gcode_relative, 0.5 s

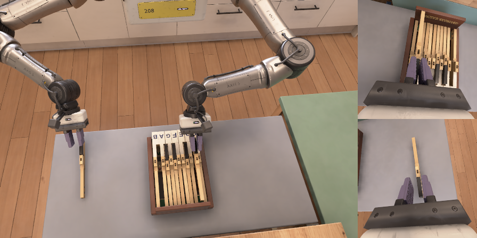R 504 -354 77, 73 4 -68, 5 -100 0, 23. L 577 43 114, 74 -1 -68, -1 -100 0, 10. Camera 867 -72 871, -46 8 -88, 12 99 3

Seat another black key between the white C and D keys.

T1 G91 G1 X0.3 Y-1.4 Z-2.8
T2 G91 G1 X0.6 Y-1.0 Z-2.9 A0.0 B0.0 C0.0 S0.0
